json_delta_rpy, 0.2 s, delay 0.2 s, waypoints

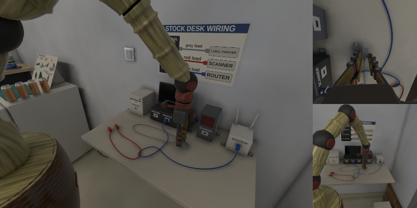R 639 -110 43, 0 0 -100, -82 -57 0, 17. Base. Camera 312 -476 483, 43 77 -47, 87 -49 1

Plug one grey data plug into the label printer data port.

{"arm": {"position": {"x": 4.8, "y": 13.9, "z": 34.5}, "rotation": {"roll": 0.2, "pitch": 0.4, "yaw": 24.9}, "grip": 0.07}, "base": {"forward": -0.1, "left": 0.0, "turn_left": 0.0}}
